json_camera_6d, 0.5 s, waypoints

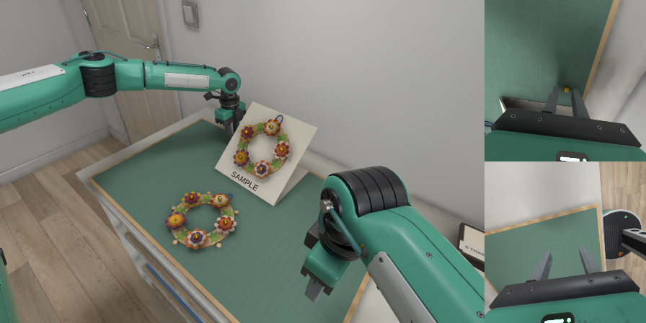R 138 202 428, -1 76 65, -69 47 -55, 55. L -34 -93 925, 6 80 59, 66 -48 58, 26. Base. Camera 574, 1 -76 -65
{"right": {"position": [0.138, 0.202, 0.428], "rotation": [0.724, 0.455, -0.519, -0.690, 0.466, -0.554], "gripper": 0.055}, "left": {"position": [-0.034, -0.093, 0.925], "rotation": [-0.745, -0.358, 0.563, 0.664, -0.476, 0.577], "gripper": 0.026}, "base": [0.000, 0.000, 0.000]}

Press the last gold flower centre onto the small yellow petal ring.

{"right": {"position": [0.138, 0.202, 0.428], "rotation": [0.724, 0.454, -0.519, -0.689, 0.466, -0.555], "gripper": 0.055}, "left": {"position": [-0.031, -0.084, 0.934], "rotation": [-0.744, -0.344, 0.573, 0.664, -0.477, 0.576], "gripper": 0.026}, "base": [0.000, 0.000, 0.000]}
